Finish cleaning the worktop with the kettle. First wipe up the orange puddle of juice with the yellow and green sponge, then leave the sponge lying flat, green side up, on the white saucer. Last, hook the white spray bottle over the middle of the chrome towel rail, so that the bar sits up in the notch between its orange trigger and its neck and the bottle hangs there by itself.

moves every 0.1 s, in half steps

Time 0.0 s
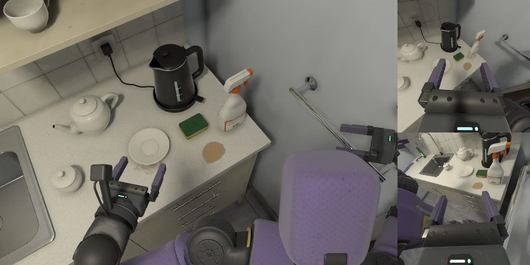C560 R575642327412529537544524586068e622680289 L471626308522529593597497478068e448665254

R502498497 L502498497
R504500489 L502504504499502502500
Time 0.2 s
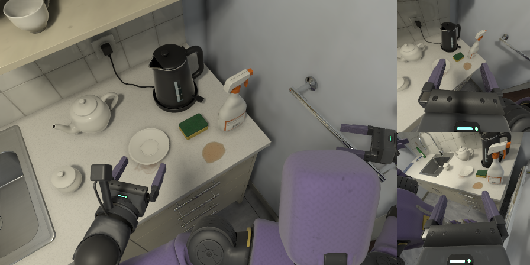C560 R575642327412529537544524586068e622680289 L471626308522530593597497478068e448665254

R509500477 L508516514497504505500
R517498459 L514532532491510511500
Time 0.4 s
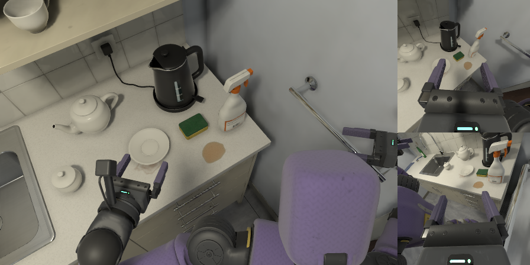C560 R576642324412529537544524586068e623680288 L472629311524532592597500475068e448666254

R528498437 L520548549485514517500
R534500423 L522558560483518520500
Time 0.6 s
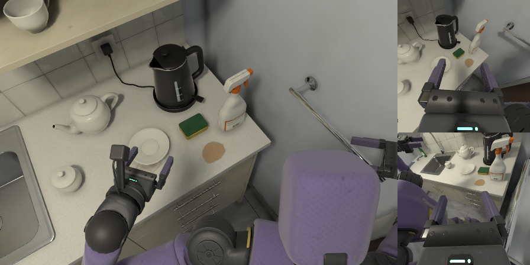C560 R580642317412529537544524586068e625681284 L474635317527539588595504469068e447666256

R538500416 L525562564481520521500
R538500413 L526564566481518521500
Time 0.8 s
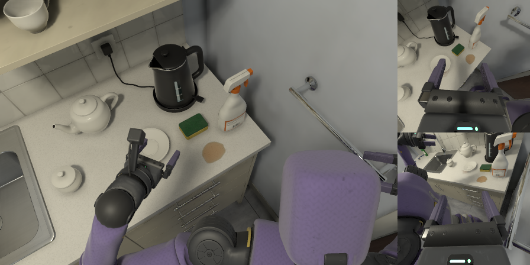C560 R584642307412529538545524586068e628682279 L477642325530548582592509461068e447665258

R537500415 L524566565482518522500
R536500417e515504451 L522568564482518522500
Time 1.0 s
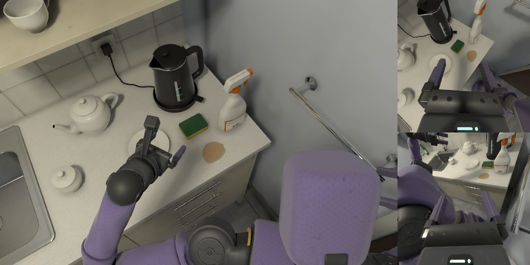C560 R588642298412529538545524586068e629683274 L479649333531556576588514454068e445662260

R532500419e514502453 L520568563483518520500
R525500434 L520570563483518520500
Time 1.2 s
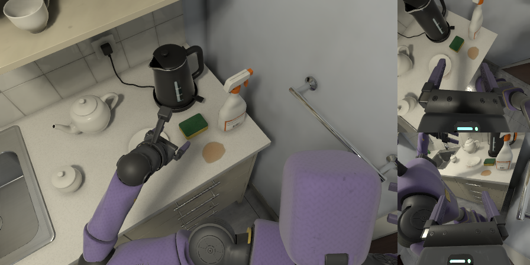C560 R592642290412529538545524586068e631684268 L482657340532564570583517447068e444659265

R518500455e506500478 L519572562482518519500
R510500476e507498481 L520572561482518519500
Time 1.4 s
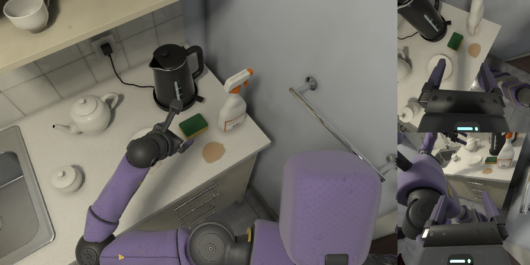C560 R593642286412529538545524586068e631684265 L484666348532571563577518439068e443656272

L518572560483516520500
R500498496 L517574557486516520500
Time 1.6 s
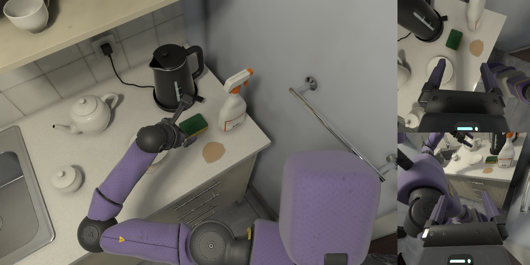C560 R593642286412529537544524586068e632684264 L486674355530577556572520433068e443653280

L517576554486516520500
L517576554484516519500
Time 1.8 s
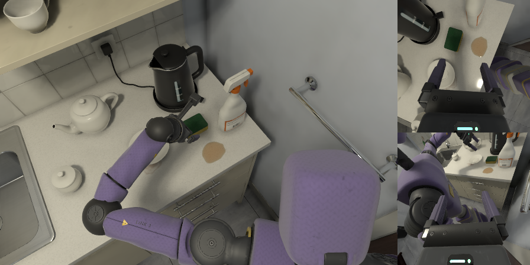C560 R593642286412529537544524586068e632683264 L488683361528583549566521428068e445651288

R500500496 L517576554485516517500
L515576553487516518500
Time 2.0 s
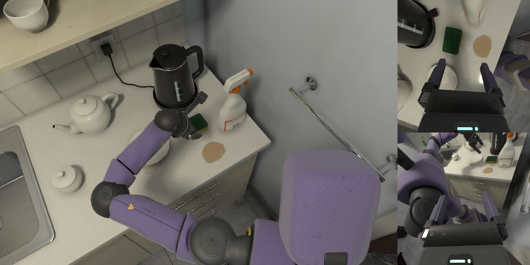C560 R593642286412529537544524586068e632683264 L490691367526587542560520422068e448651297

L513572552487514518500e541500580
L512558542489512514500
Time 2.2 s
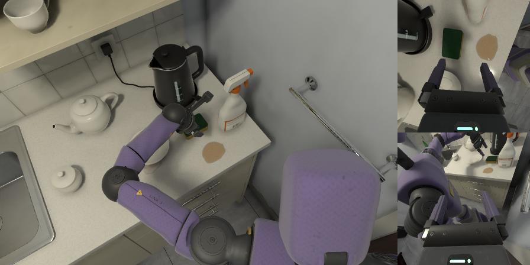C560 R593642286412529537544524586068e632683264 L492699373522591536554519418068e452651305

L510538527494508510500
L504520512497504505500
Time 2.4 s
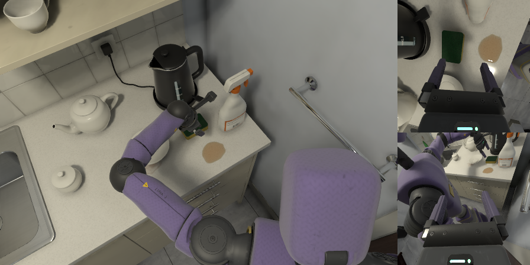C560 R594642286412529537544524586068e632683264 L493703376520592533551519416068e455652310

L501506503
hold
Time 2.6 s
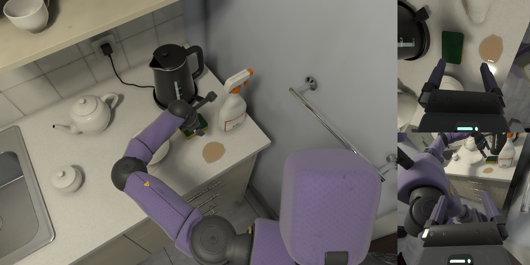C560 R593642286412529537544524586068e632683264 L493703376520592533551519416068e456652311

hold
hold
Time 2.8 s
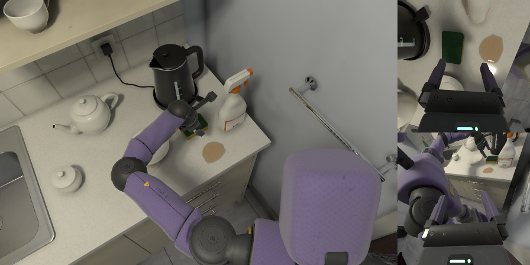C560 R593642286412529537544524586068e632683264 L493703376520592533551519416068e456652311

hold
hold
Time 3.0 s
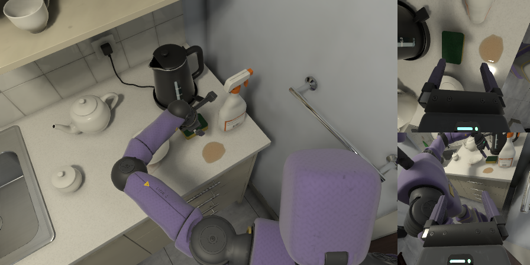C560 R593642286412529537544524586068e632683264 L493703376520592533551519416068e456652311

R499498495 L500498496
hold
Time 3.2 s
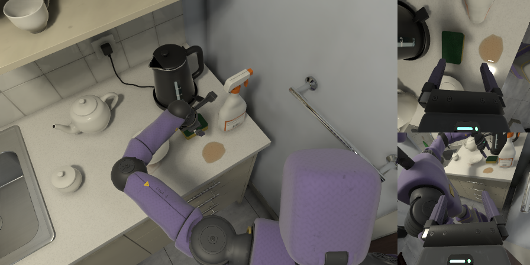C560 R593642285412529537544524586068e632683264 L493703376520592533551519416068e456652311

L499496497
hold
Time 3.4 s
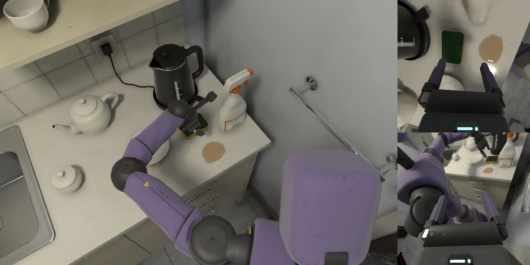C560 R593642285412529537544524586068e632683264 L493703376520592533551519416068e456652311

hold
R502502497 L499502497
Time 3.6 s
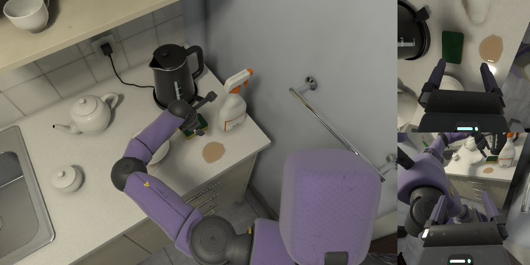C560 R593642285412529537544524586068e632683264 L493703376520592533551519416068e456652311

R502512497e501512494 L499512497e502524504
R499526497e505528491 L499528497e502552504
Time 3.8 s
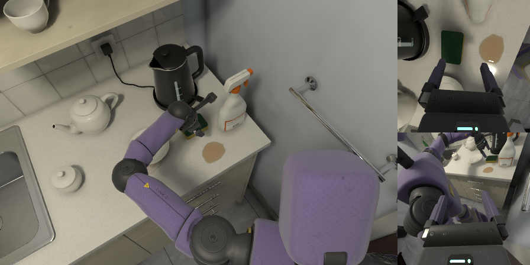C560 R594644285412529537544524586068e632685263 L493706376520592533551519416068e456654311

R498540499e504540493 L501540498e502568504
R499546497e501546494 L501544498e502570504
